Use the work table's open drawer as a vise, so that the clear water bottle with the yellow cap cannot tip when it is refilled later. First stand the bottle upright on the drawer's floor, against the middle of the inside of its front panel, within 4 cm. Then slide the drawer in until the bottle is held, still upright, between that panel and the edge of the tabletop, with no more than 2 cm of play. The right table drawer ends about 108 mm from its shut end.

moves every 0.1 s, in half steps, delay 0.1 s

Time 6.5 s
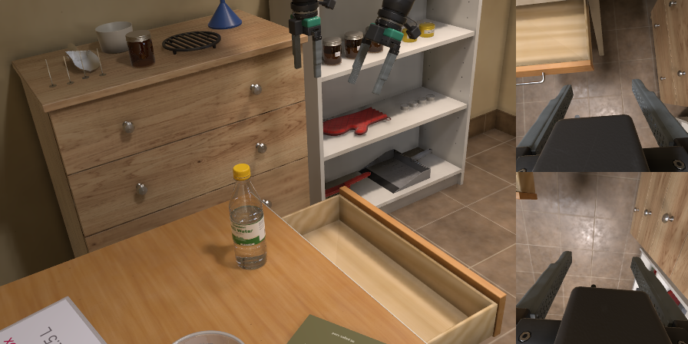C530 R520638609500600500450500586080e536533649 L550637573459588476450500587080e618545612

hold
B499501498
B498504491
B495508482
B493512472
B490516463
B489519454
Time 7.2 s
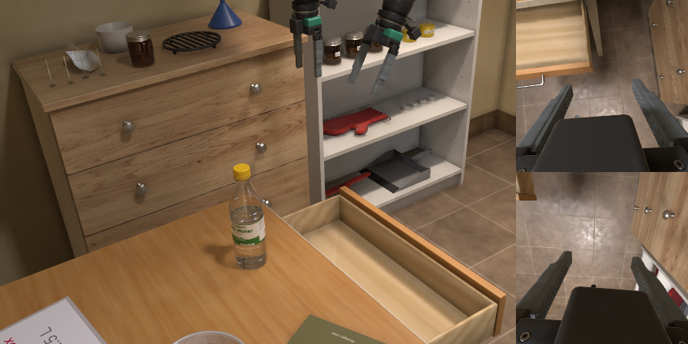C530 R521638610500600500453500589080e539533649 L550637572458588478453500589080e619545609

B487523445
B485527438
B483530431
B482532425
B481534420
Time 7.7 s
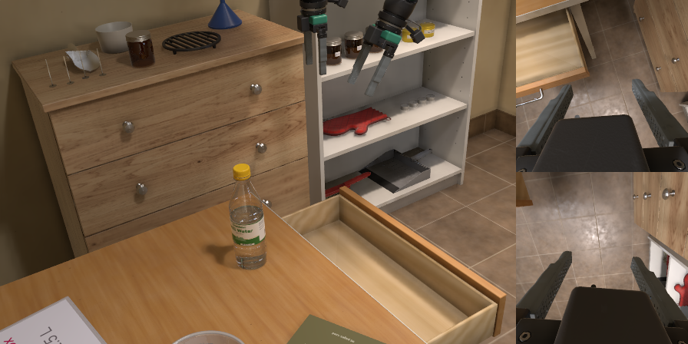C530 R527638615500600500471500596080e552533650 L548637572454588486471500596080e622545594

B480536416
B480538413
B480539411
B479540410
B479539410
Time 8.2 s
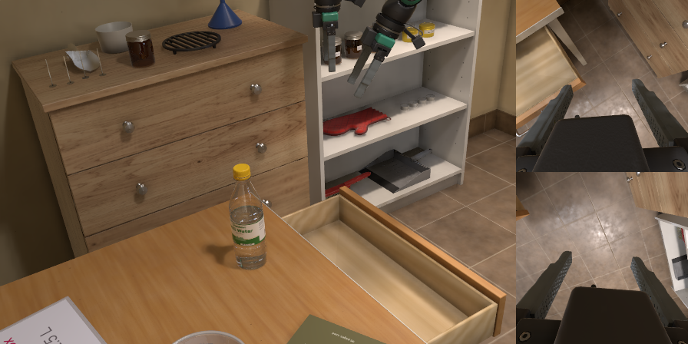C530 R536638619500600500500500600080e570533645 L544637572452588500500500600080e622545572

B479539411
B480537413
B481536416
B482534420
B482532426
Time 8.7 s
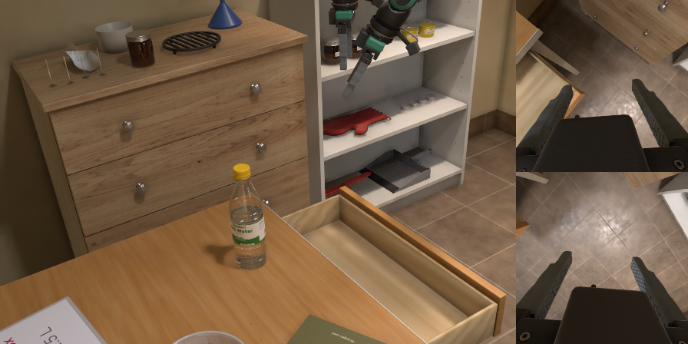C530 R547638620500600500530500595080e588533635 L541637573454588514530500595080e615545550

B483529432
B485526440
B487523447
B489519455
B491515464
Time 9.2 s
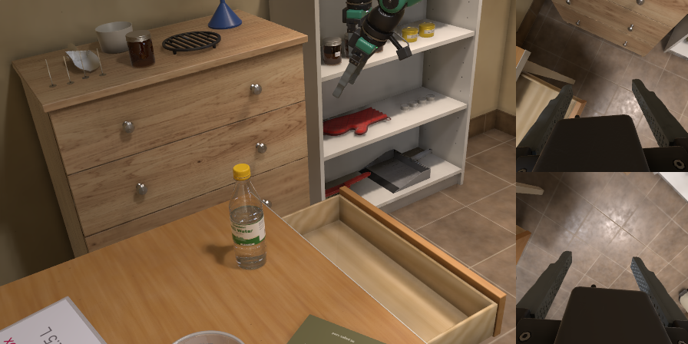C530 R555638619500600500551500586080e598533624 L538637574459588524551500586080e606545535

B494511474
B496507483
hold
hold
hold
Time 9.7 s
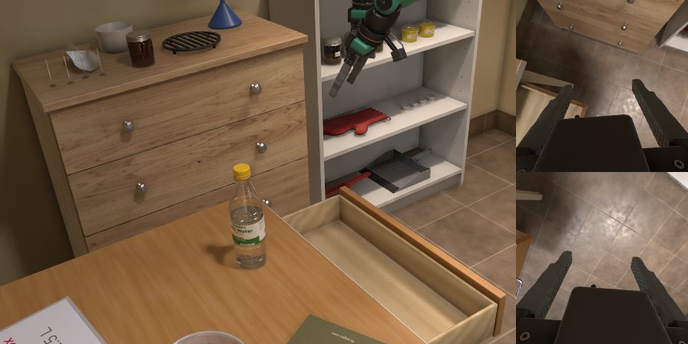C530 R558638618500600500558500582080e601533620 L538637575461588528558500582080e601545530

hold
hold
R500504500e500504500 L500504500
R500516500e500516500 L500516500e500516500
R500534500e500534500 L500534500e500534500
R500552500e483536500 L500552500e499548501
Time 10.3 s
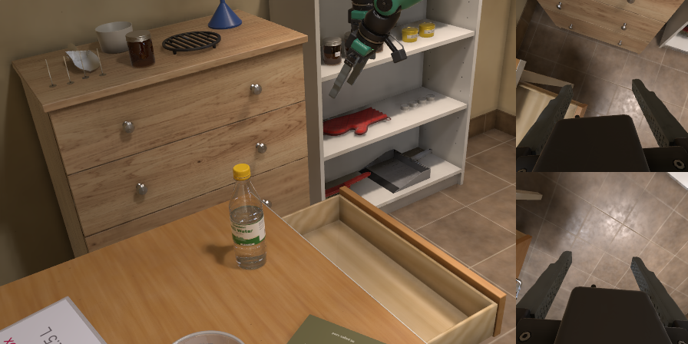C530 R558639618500600500558500582080e601534620 L538638575461588528558500582080e601546530

R500568500e465528498 L500566500e493556504
R500570500e467534498 L500570500e493560504
R497566500e480544500 L500566500e497560503
R497562500e494556500 L500562500e500560500
R497560500e500560500 L501558499e501560499
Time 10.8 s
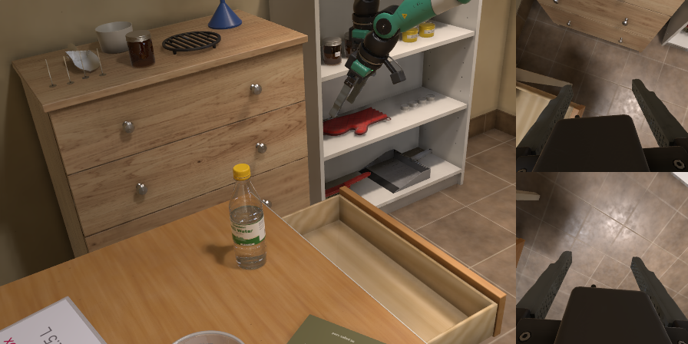C530 R559652618499600500558500582080e597541620 L538651575461588528558500582080e600557531

R497552500e527580502 L500550500e506558497
R500536500e537576500 L500534500e507546496
Re533552502
hold
R500502500
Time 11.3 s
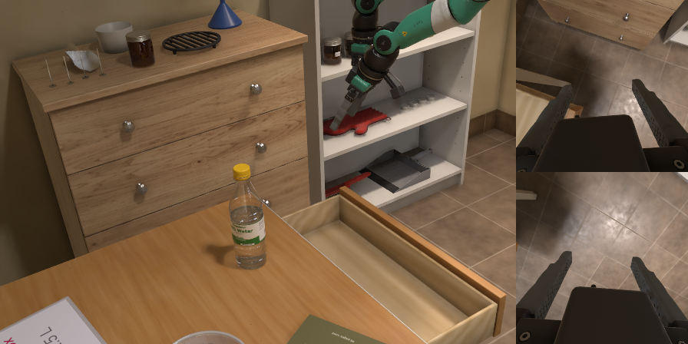C530 R558660618500600500558500582080e601555620 L538659575461588528558500582080e601567530

L500502500
hold
hold
L476496490500490500500
L451492475501478501500
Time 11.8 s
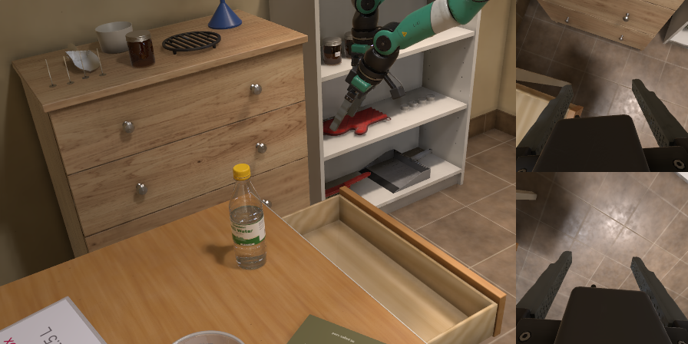C530 R558660618500600500558500582080e601555620 L538659575461588528558500582080e601567530

L413484451503462503500
L388478428501450504500
L378474404501444504500
L380472388499442504500
L391470374499444504500
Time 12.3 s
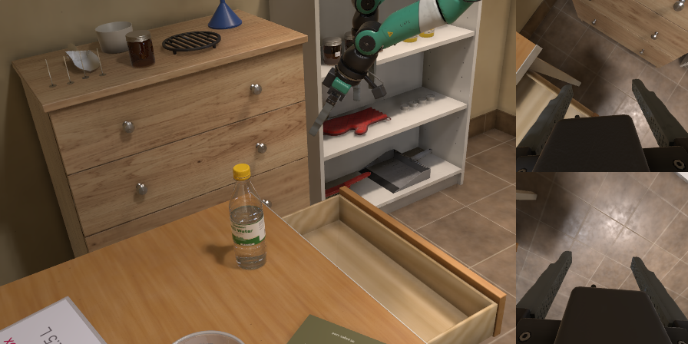C530 R558660618500600500558500582080e601555620 L519655563453587517533499594080e598568536

L403468366499444504500
L415468356499446504500
L428468349499446504500
L442468344497448503500
L455466340497450503500
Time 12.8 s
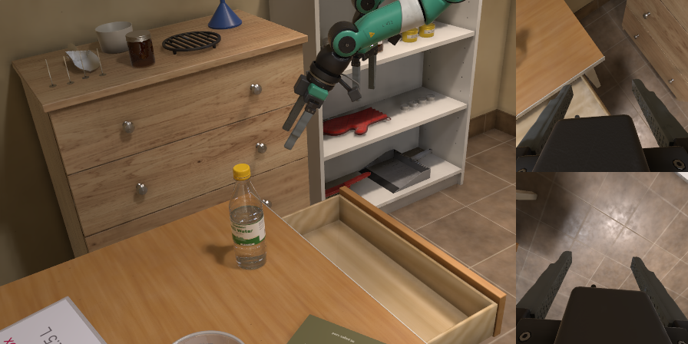C530 R558660618500600500558500582080e601555620 L501649536448585499496499600080e589569540

L468466338497450503500
L482466336497452503500
L495466334496452504500
L505464339497454503500
L511470360496462501500
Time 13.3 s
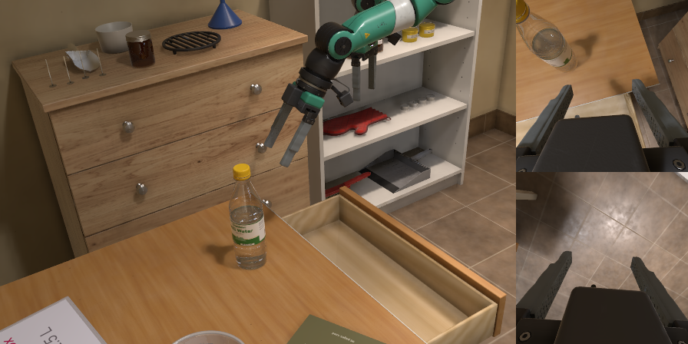C530 R558660618500600500558500582080e601555620 L496642504449584481464499593080e581569537

L514476391497470500500
L512486432497482500500
hold
hold
hold
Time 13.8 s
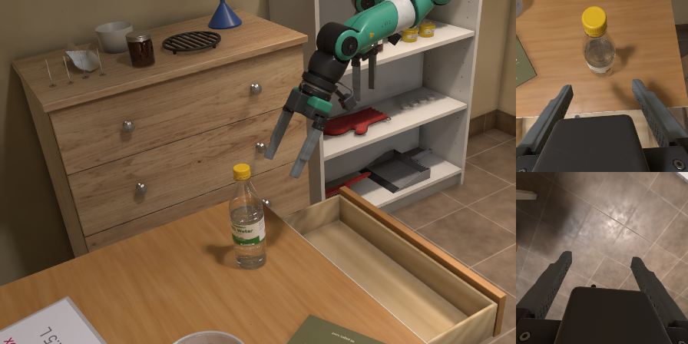C530 R558660618500600500558500582080e601555620 L498638486452583472449499586080e577568533

hold
L478502486500498500482
L452504471
L424506454
L411508447
L417508450
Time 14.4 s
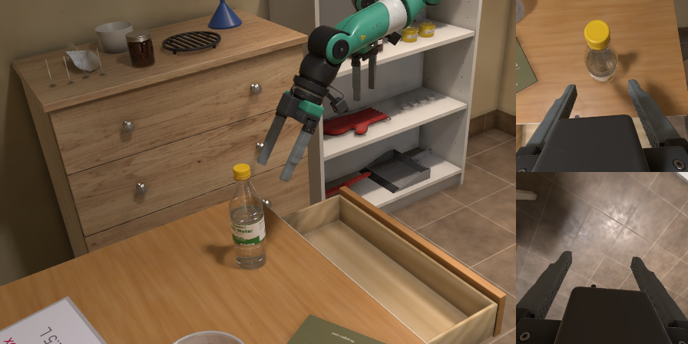C530 R558660618500600500558500582080e601555620 L492639483453583471448500585062e570566530

L430506457
L447504468
L462502478
L476500487
hold
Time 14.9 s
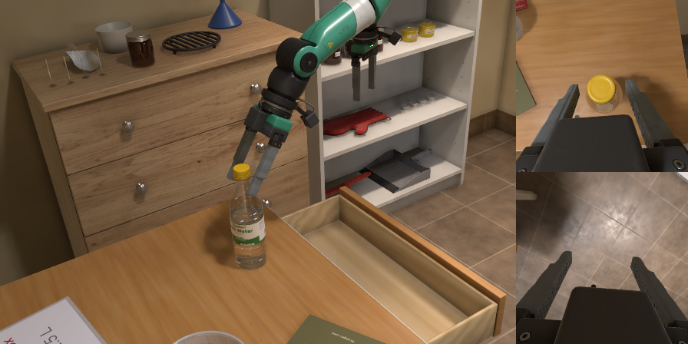C530 R558660618500600500558500582080e601555620 L478640474453583471448500585062e552557519

hold
hold
hold
L500502500500500500460
L500502500500500500460
L500500500500500500460
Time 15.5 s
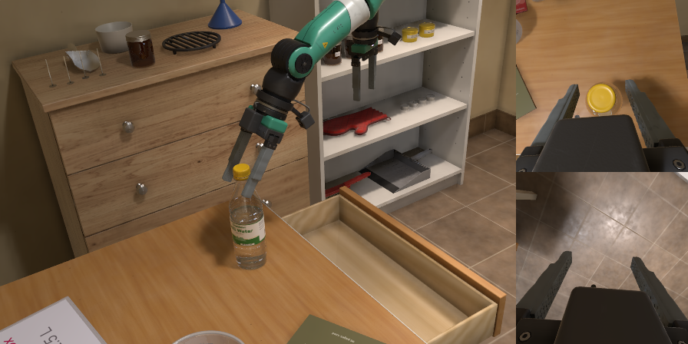C530 R558660618500600500558500582080e601555620 L477640473453583471448500585061e550555517

L500500500500500500460
L500500500500500500468
L500500500
L503492500
L506478503
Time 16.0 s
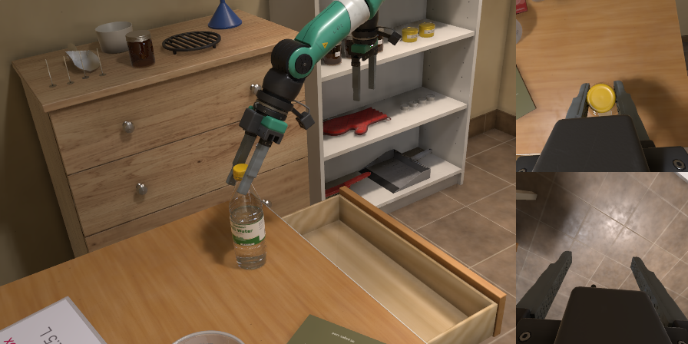C530 R558660618500600500558500582080e601555620 L477640473453583471448500585031e550555517

L513468507
L522462514
L528468517
hold
hold
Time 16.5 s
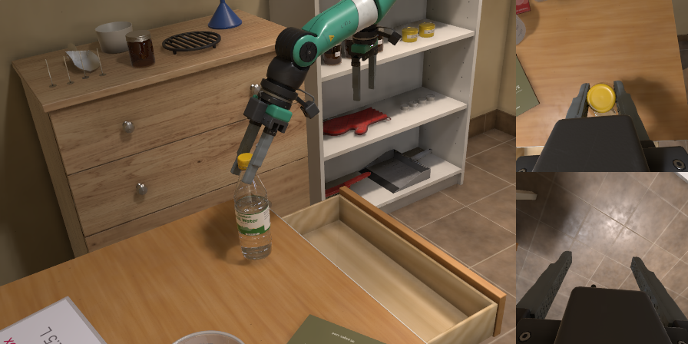C530 R559660618500600500558500582080e601555620 L480635475453584472448500585031e557560522

hold
hold
hold
L530498505500496500500
L562498512500494500500
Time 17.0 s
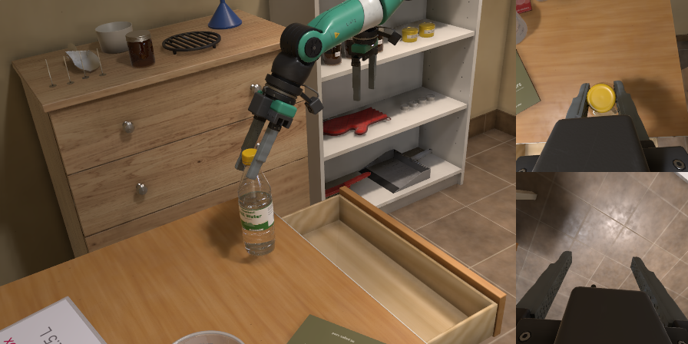C530 R559660618500600500558500582080e601555620 L481634476453583472448500585031e560561523

L603500520500490500500
L626500523500488500500
L637500526499486501500
L643502526499486501500
L644510527500486500500
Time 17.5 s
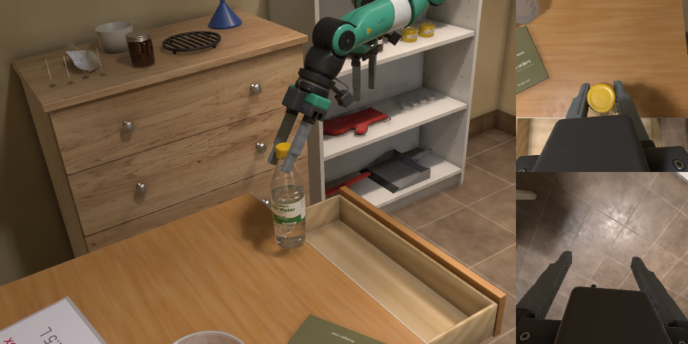C530 R559660618500600500558500582080e601554620 L500634480455583469443500582031e576568532

L641522527500486500500
L634540526500486500500
L628562525499486499500
L617582523499486499500
L606596522500486497500
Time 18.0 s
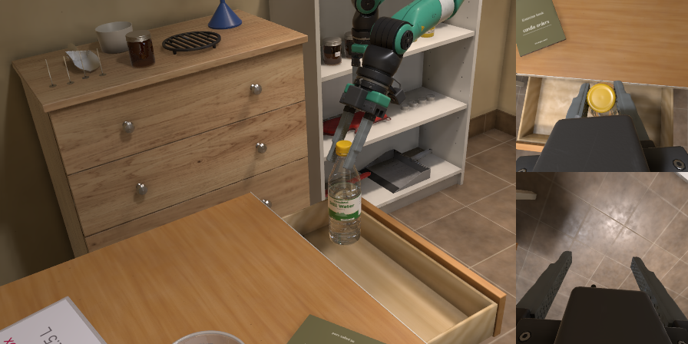C530 R559660618500600500558500582080e601554620 L528640485457583464435499576031e595568547

L596606521501486499500
L585608521501486499500
L570598521
L554582518
L537560512
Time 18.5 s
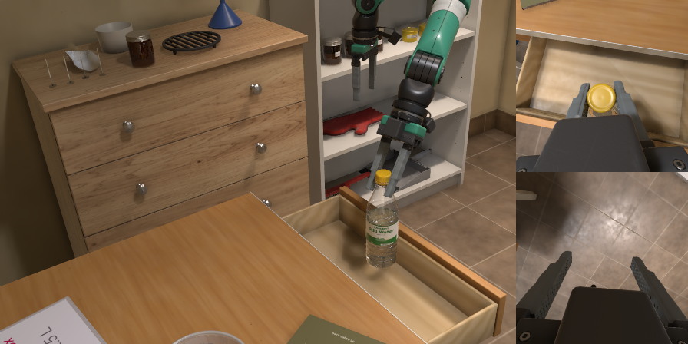C530 R559660618500600500558500582080e601555620 L546660490460582460429499570031e595568552

L524542507
L516524504
L508512503
hold
hold
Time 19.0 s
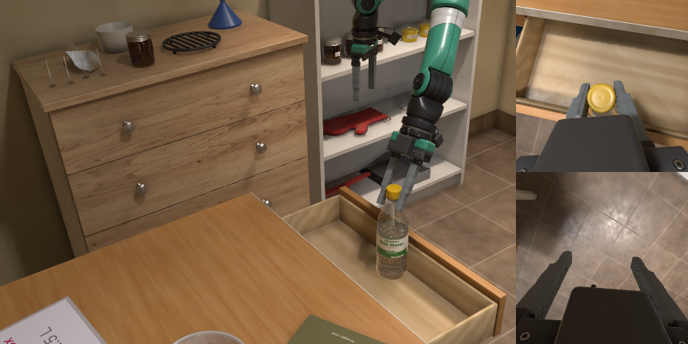C530 R558660618500600500558500582080e601555620 L551669491461583460428500569031e592568548

hold
hold
hold
L506504500
hold
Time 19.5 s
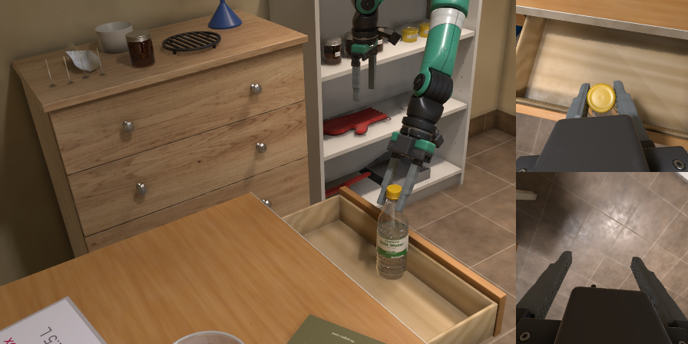C530 R558660618500600500558500582080e601555620 L551669491461583460428500569031e592568548

L506504500
hold
hold
hold
L506504500500498497531
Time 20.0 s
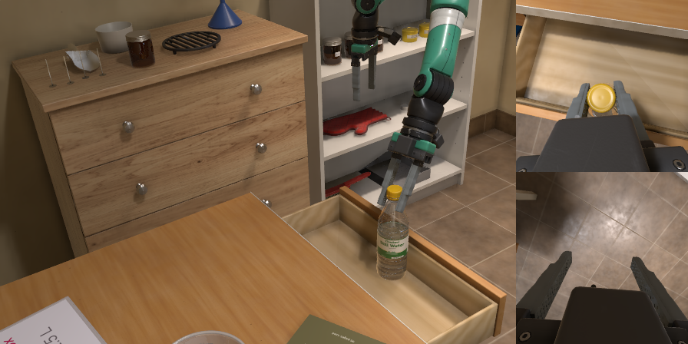C530 R558660618500600500558500582080e601555620 L551669491460582460428500569031e592568548

hold
hold
L503502500501500499500
hold
hold
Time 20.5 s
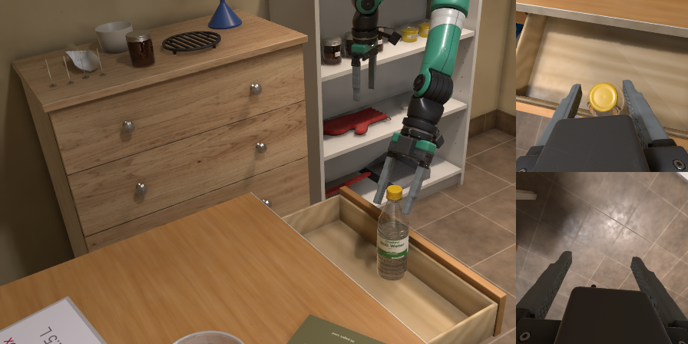C530 R558660618500600500558500582080e601555620 L552670491462583459428500569062e592568548

L510500507500504494500
L529500524500512483500
L555500542502520467500
L581500557503528455500
L594502556502530448500
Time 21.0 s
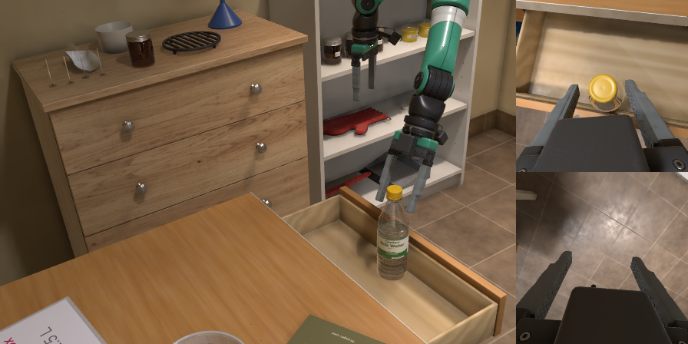C530 R558660618500600500558500582080e601555620 L555670494465586462431505573062e593568551

L597504548503530449500
L579506535502524459500
L551504518502514473500
hold
hold
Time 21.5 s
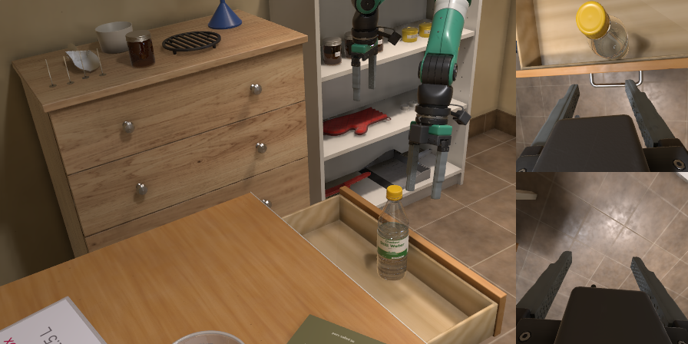C530 R558660618500600500558500582080e601555620 L572670504487594468450521584062e597566559

hold
hold
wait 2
L499498501
L497498500
hold
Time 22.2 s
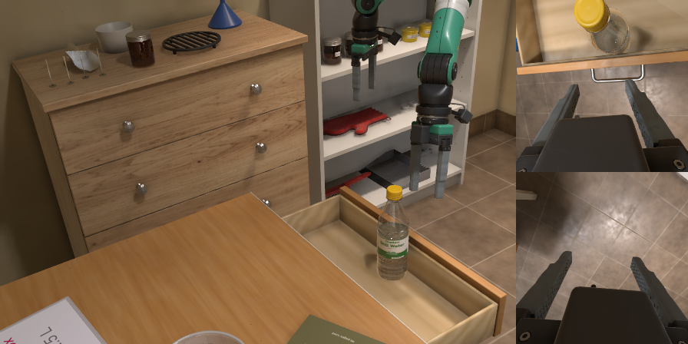C530 R558660618500600500558500582080e601555620 L572670504489594468451522584062e597566559

hold
hold
L499500501
hold
R500502500e506508500 L500504500
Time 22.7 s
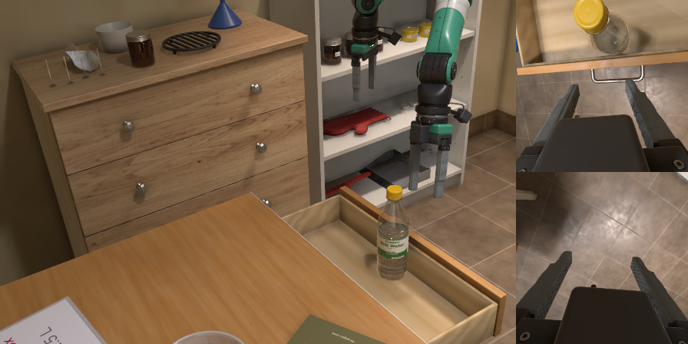C530 R558660618500600500558500582080e601555620 L572670504489594468451522584062e597566559

R500512500e506518500 L500514500e500514503
R500528500e506534500 L500530500e500530503
R500548500e486536500 L500546500e497546500
R500564500e465526498 L500562500e494556494
R497570500e466532500 L500568500e494560491
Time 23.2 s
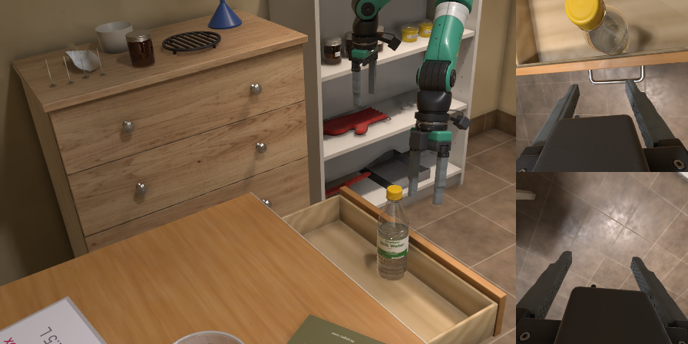C530 R559665618500600500558500582080e601558620 L572675504488594468451522584062e597569559

R497568500e479544498 L500568500e496562493
R497564500e494556500 L500564500e499560499
R500562500e500560500 L501560501e499560501
R497562500e500560500 L500560500e499560501
R497562500e500560500 L500560500e499560501
